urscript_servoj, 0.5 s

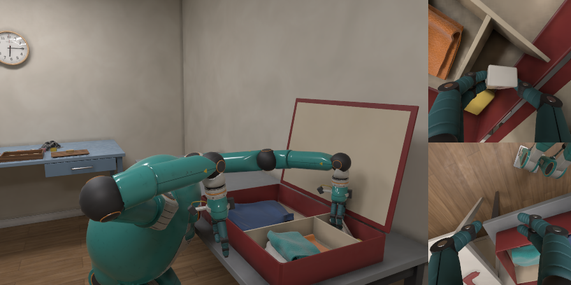R joints 91 124 -27 144 127 -84 -51, 309 -284 161, 13 5 -99, -30 96 1, 61, tips 0 -40 145, 12 39 147, -12 39 146. L joints 128 32 -78 36 -88 94 97, 700 100 88, 6 4 -100, 41 91 6, 40, tips 0 29 145, 12 -28 146, -12 -30 147. Torso joints 320. Base. Camera 432 -1102 608, -18 97 -18, 98 18 0
servoj([1.5808, 2.1565, -0.4725, 2.5095, 2.2155, -1.4607, -0.8981]) # right
rq_move(131) # right
set_thumb([0.000, -0.040, 0.145]) # right
set_index([0.012, 0.039, 0.147]) # right
set_middle([-0.012, 0.039, 0.146]) # right
servoj([2.2274, 0.5518, -1.3619, 0.6227, -1.5350, 1.6436, 1.6991]) # left
rq_move(174) # left
set_thumb([0.000, 0.029, 0.145]) # left
set_index([0.012, -0.028, 0.146]) # left
set_middle([-0.012, -0.030, 0.147]) # left
set_torso([0.320])
set_base([0.000, 0.000, 0.0000])

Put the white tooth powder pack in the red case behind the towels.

rq_move(130) # right
set_thumb([0.000, -0.039, 0.145]) # right
set_index([0.012, 0.038, 0.147]) # right
servoj([2.2209, 0.5570, -1.3619, 0.6357, -1.5356, 1.6367, 1.7066]) # left
rq_move(203) # left
set_thumb([0.000, 0.009, 0.139]) # left
set_index([0.012, -0.013, 0.142]) # left
set_middle([-0.012, -0.012, 0.142]) # left
set_base([0.000, 0.000, 0.0001])
